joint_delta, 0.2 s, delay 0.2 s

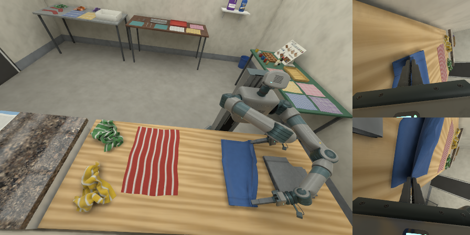R joints 111 -22 -112 104 -51 107 -64, 327 7 847, -1 -82 -57, 0 -57 82, 5. L joints 89 17 -99 68 137 -38 25, 757 -121 841, 11 -83 -55, -7 -55 83, 4. Torso joints 532. Base. Camera 885 -700 1752, -63 5 -77, -5 99 11

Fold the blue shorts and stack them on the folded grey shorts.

R491494498489496502501495 L504502487503518508488496 B500500500
